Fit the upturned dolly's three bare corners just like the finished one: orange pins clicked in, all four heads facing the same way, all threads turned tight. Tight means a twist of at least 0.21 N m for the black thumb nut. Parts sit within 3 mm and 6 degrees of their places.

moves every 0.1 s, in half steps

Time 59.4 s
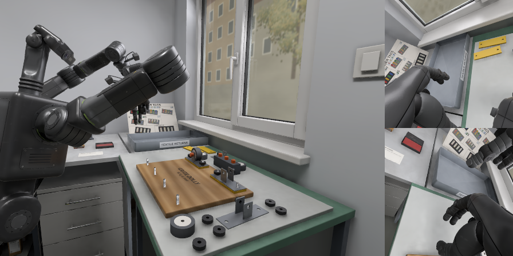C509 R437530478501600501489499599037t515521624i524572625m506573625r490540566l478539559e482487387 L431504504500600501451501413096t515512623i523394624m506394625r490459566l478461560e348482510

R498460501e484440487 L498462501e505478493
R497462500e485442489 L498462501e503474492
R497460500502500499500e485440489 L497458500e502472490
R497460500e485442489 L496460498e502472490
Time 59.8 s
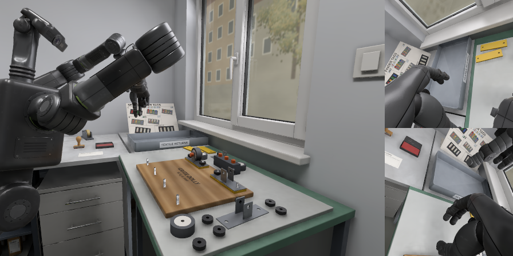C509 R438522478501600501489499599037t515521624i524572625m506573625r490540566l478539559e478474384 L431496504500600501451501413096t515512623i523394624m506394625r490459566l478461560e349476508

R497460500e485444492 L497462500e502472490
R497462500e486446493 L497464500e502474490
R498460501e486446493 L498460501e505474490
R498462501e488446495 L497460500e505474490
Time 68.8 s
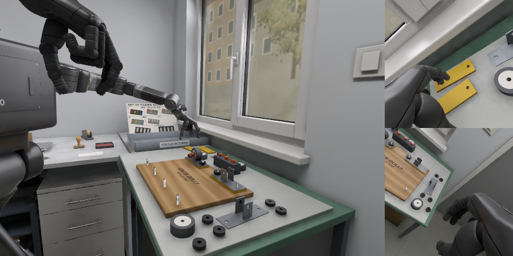C509 R457500331500600500591500542037t515521624i524572625m506573625r490540566l478539559e376438270 L496561536500600499415500447096t515511623i524395624m506395625r490459566l478461560e399490522

L506532574502490499500
L505522549
L502510524
L501500507501498502500
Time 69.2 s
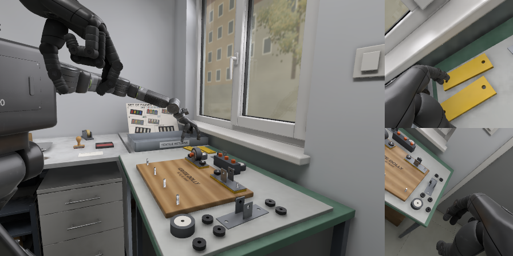C509 R457500331500600500591500542037t515521624i524572625m506573625r490540566l478539559e376439270 L497566545500600500417500444096t515511623i524395624m506395625r490459566l478461560e403492521

hold
hold
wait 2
L499498496
L499496496
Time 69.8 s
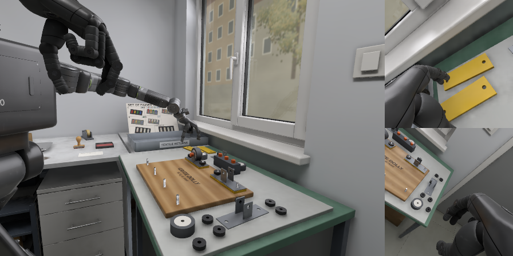C509 R457500331500600500591500542037t515521624i524572625m506573625r490540566l478539559e376438270 L497565545500600500418500443096t515511623i524395624m506395625r490459566l478461560e403492521

hold
hold
hold
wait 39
L499520496
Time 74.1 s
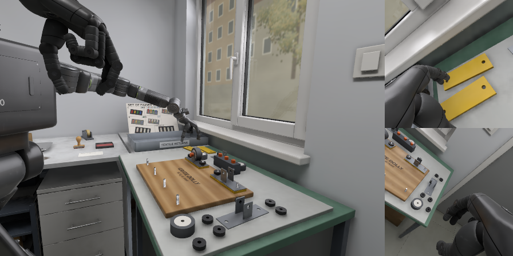C509 R457500331500600500591500542037t515521624i524572625m506573625r490540566l478539559e376438270 L497565545500600500418500443096t515511623i524395624m506395625r490459566l478461560e403492521

L499542496
L499556496
L499554496
L500546497
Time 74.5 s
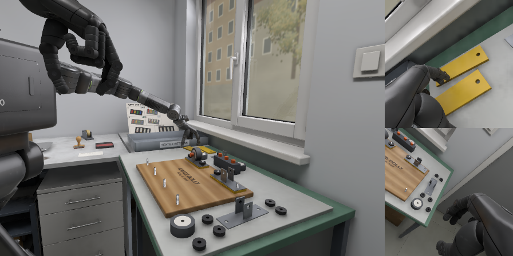C509 R457500331500600500591500542037t515521624i524572625m506573625r490540566l478539559e376438270 L497576544499600500418499443096t515511623i524395624m506395625r490459566l478461560e406494520

L499538498
L499520498
L500504497500500497500
hold
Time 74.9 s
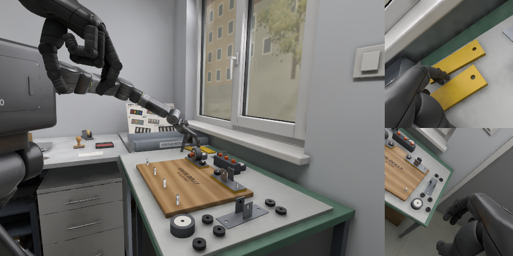C509 R457500331500600500591500542037t515521624i524572625m506573625r490540566l478539559e376438270 L497580544501600500418501443096t515511623i524395624m506395625r490459566l478461560e408496519

L499502498m501500500
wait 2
Lm501499501
Lt500492501i500507501m501504501
Lt500486501i500513501m500510500
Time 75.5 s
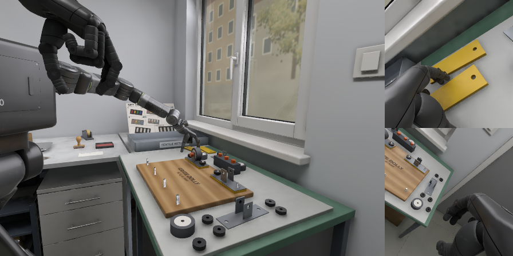C509 R457500331500600500591500542037t515521624i524572625m506573625r490540566l478539559e376438270 L497580545501600500418501443096t515510623i524397625m506395625r490459566l478461560e408496519

Lt500484501i500514501m500512500
Lt500486500i500501500m500513500
Lt500487501i500495500m500513501
Lt500492501m500513501
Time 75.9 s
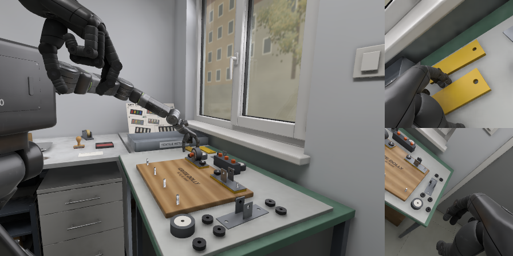C509 R457500331500600500591500542037t515521624i524572625m506573625r490540566l478539559e376438270 L497580545501600500418501443076t515496624i524405625m506405625r490459566l478461560e408496519

Lt500493500m500512500
Lt501491500i499504501m500502500l501500499
Lt501480498i499511501m500505499r500500497l501500497
Lt502469496i499516501m500509499
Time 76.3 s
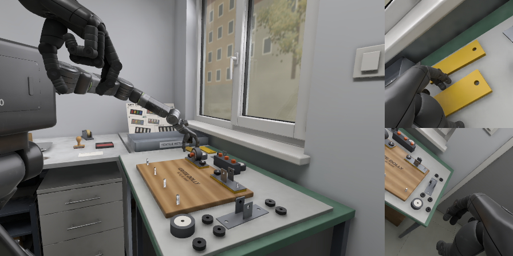C509 R457500331500600500591500542037t515521624i524572625m506573625r490540566l478539559e376438270 L497580544501600500418501443067t515491624i523407626m506411625r490459565l479461559e408496519

Lt502469495i499514500m500512499r500500497l501500497
Lt502476494i499515499m500513498r500500497l501499497
Lt500490498i500511499m500511499
Lt499495499i500507499m500509499r500500497l500500498
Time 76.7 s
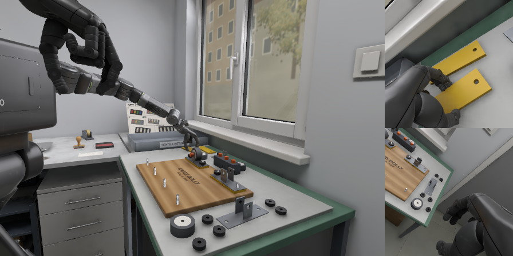C509 R457500331500600500591500542037t515521624i524572625m506573625r490540566l478539559e376438270 L497580545501600500418501443045t516474623i523414626m507415625r490460561l479460555e408496519

Lt499499500i500505500m500506500r500499497l500500498
Lt498505501i501500500m500503500l500500498
L497500497t499501500i500501500m500504500r500499498l500499498
L497498497i500502500m500506500r500499498
Lt499497500i500503500m500507500l500499499
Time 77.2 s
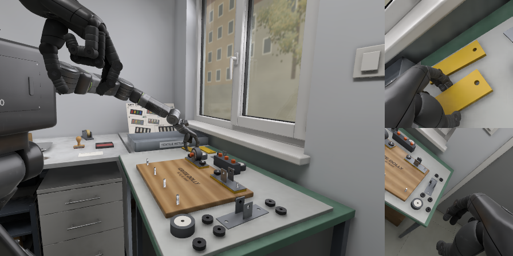C509 R457500331500600500591500542037t515521624i524572625m506573625r490540566l478539559e376438270 L497580545501600500418501443048t516477624i524414626m507415625r490459558l478460552e408496519

Lr500499499l500499499
L497498497
Lt499495499m500506499
Li500502500
hold
Lt500495499
hold
L499496498
L499494498
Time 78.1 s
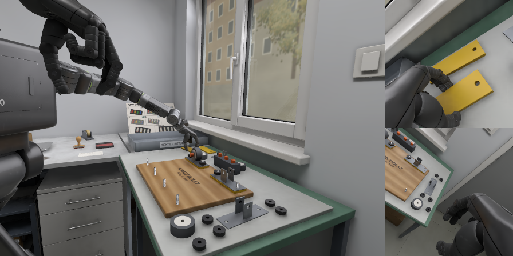C509 R457500331500600500591500542037t515521624i524572625m506573625r490540566l478539559e376438270 L497580544500600500418500443047t515477624i524415626m507416625r490458557l478459551e408495519

L500492497
L500488497
L500484497
L500478500500502500500
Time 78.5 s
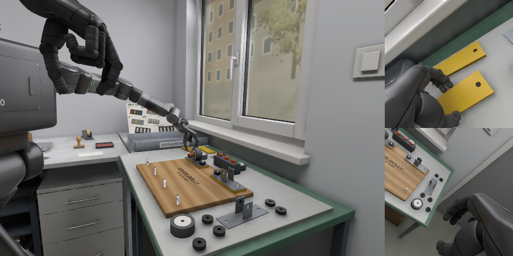C509 R457500331500600500591500542037t515521624i524572625m506573625r490540566l478539559e376438270 L497578544501600500418500443042t515475623i524417626m507420625r490458557l478459551e407495519

L500470500500506500500t500497500i500504500m500503500
L499458498500512500500t500498500i500504499m500502500
L499448496500528500500t500504502i500502500m500501501r500502509l501502508
L498458494500530500500t499501501i500505500m500504501
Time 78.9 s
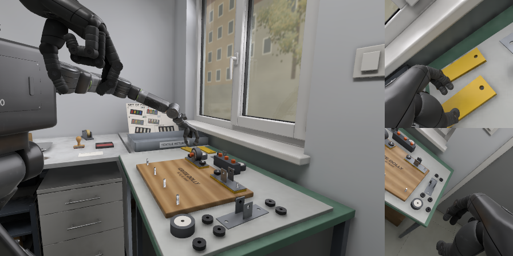C509 R457500331500600500591500542037t515521624i524572625m506573625r490540566l478539559e376438270 L497571544500600500412500452036t515472624i524421625m507423625r490459559l478459553e404493521

L497478497500518500500t500500501i500505500
Lt500496500i500505500m500505500
Li500505500m500505500
L500498497t500496500i500505500m500505500
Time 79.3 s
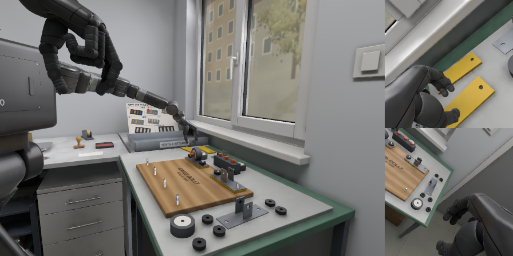C509 R457500331500600500591500542037t515521624i524572625m506573625r490540566l478539559e376438270 L497568544500600500409500459029t515471624i524426625m507428625r490460566l479461559e402492521

Lt500497500i500505500m500505500
Lt500497500i500505500m500505500
Lt500497500i500505500m500505500
Lt500496500i500505500m500505500
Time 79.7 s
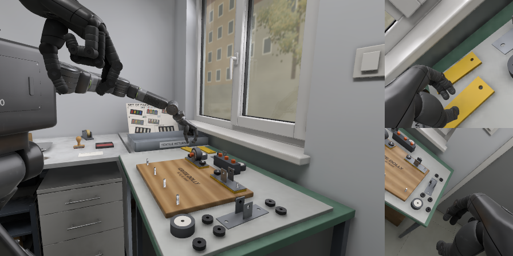C509 R457500331500600500591500542037t515521624i524572625m506573625r490540566l478539559e376438270 L497568544500600500409500459019t515468624i524433625m507435625r490460566l479461559e402492521

Lt500496500i500505500m500505500
Lt500496500i500505500m500506500
Lt499496500i500505500m500506500
Lt499496500i500506500m500506500
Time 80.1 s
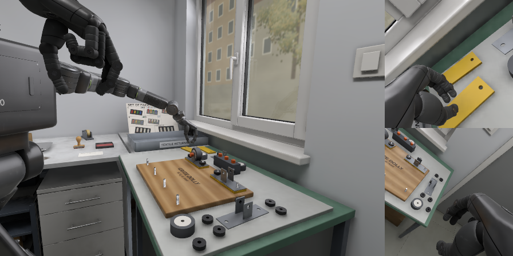C509 R457500331500600500591500542037t515521624i524572625m506573625r490540566l478539559e376438270 L497568544500600500409500459008t515463625i524439626m507441626r490460566l479461559e402492521

Lt500496500i500506500m500506500
Lt500495500i500506500m500506500
L500500500500498500500t500508500i500496500m500493500
L501506502500490500500t500515500i500488500m500485500
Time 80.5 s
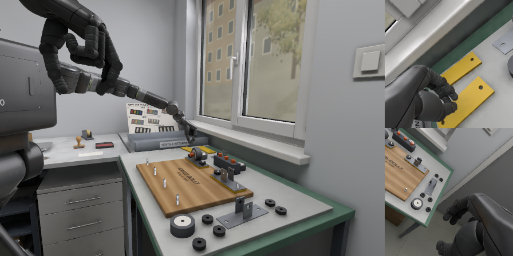C509 R457500331500600500591500542037t515521624i524572625m506573625r490540566l478539559e376438270 L497569544500600500409500459000t515460625i524444626m507446626r490460566l479461559e402492521

L504512502500484500500t500520500i500483500m500481500
L504514502500484500500t500519500i500482500m500481500
L505514503503484500500t500518500i500483500m500483500
L505512503503482500500
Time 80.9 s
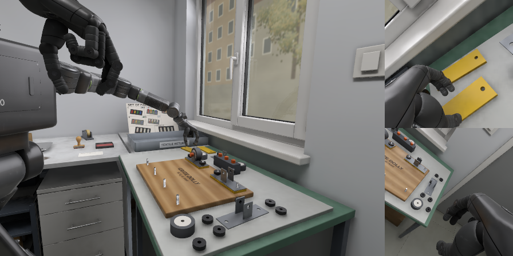C509 R457500331500600500591500542037t515521624i524572625m506573625r490540566l478539559e376438270 L498572545500600500414500449046t515483625i524423626m507422626r490460566l479461559e405493520

L504518502500486500500
L502528499500492500500
L499534498500496500500
L500534497500498500500
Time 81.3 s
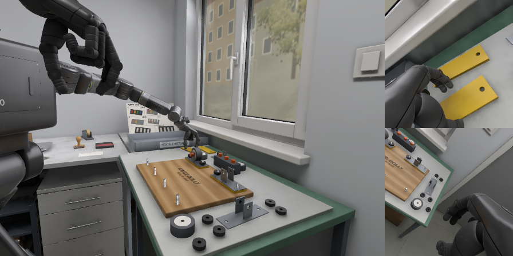C509 R457500331500600500591500542037t515521624i524572625m506573625r490540566l478539559e376438270 L498577545500600500418500443058t515490625i524417626m507417626r490460566l479461559e408495519

L500526500
hold
hold
hold
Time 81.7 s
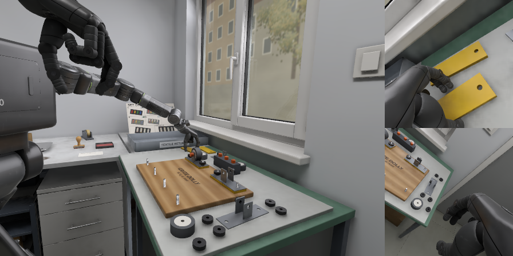C509 R457500331500600500591500542037t515521624i524572625m506573625r490540566l478539559e376438270 L498580545500600500418500442058t515490625i524417626m507417625r490460566l479461559e409497518

hold
L499500498t500494500i500505500m500505500
L499498498
hold
L497498497t500495500i500506500m500505500
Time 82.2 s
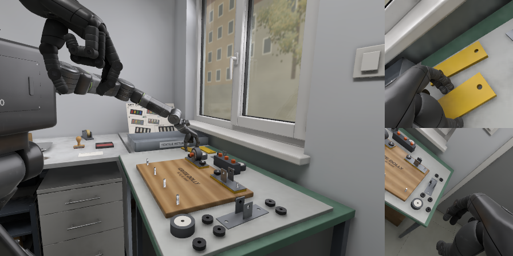C509 R457500331500600500591500542037t515521624i524572625m506573625r490540566l478539559e376438270 L498580545500600500418500442051t515487625i524421626m507421625r490460566l479461559e409496518

Lm500505500
Li500506500m500505500
Lt500497499i499502499m500501499
Lt500492499i499504499m500503499r500500498l500500498
Lt501491499r500500497
